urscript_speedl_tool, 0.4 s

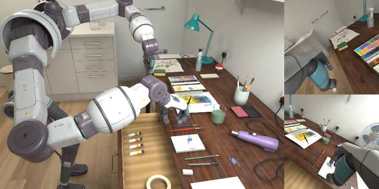R 142 593 765, -3 98 17, 97 -1 23, 36, tips 21 30 153, 29 86 155, 6 86 155. L 52 600 1308, 0 100 0, 14 0 -99, 21, tips 21 -29 153, 23 -87 155, 9 -54 93. Camera 863, 0 51 86, 100 0 0

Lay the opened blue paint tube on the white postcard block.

halt
